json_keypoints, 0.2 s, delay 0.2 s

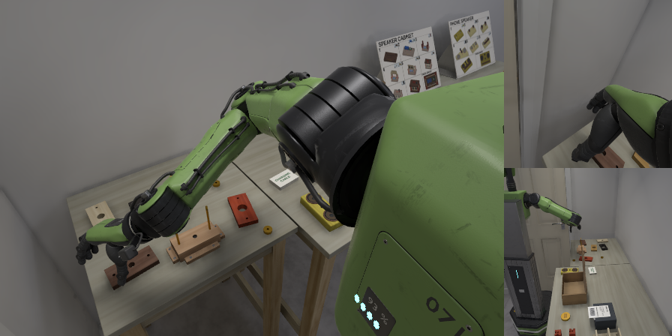R 405 -403 144, 35 5 -94, 65 -74 20, 80, tips 15 -1 125, 21 94 126, 4 94 125, -12 95 122. Base. Camera 263 55 686, -30 -72 -62, -92 40 -2
{"arm": {"points": [363.4, -408.7, 256.5, 372.5, -366.1, 134.0, 437.1, -440.0, 154.1], "thumb": [14.8, -0.9, 124.8], "index": [21.0, 94.3, 125.7], "middle": [4.0, 94.5, 125.3], "ring": [-12.4, 94.6, 121.7]}, "base": [0.0, 0.0, 0.000]}

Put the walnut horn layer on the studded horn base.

{"arm": {"points": [369.1, -443.5, 217.4, 372.1, -408.8, 92.0, 418.9, -496.0, 109.3], "thumb": [14.8, -1.0, 124.8], "index": [20.9, 93.8, 125.8], "middle": [4.0, 94.6, 125.3], "ring": [-12.5, 94.5, 121.7]}}
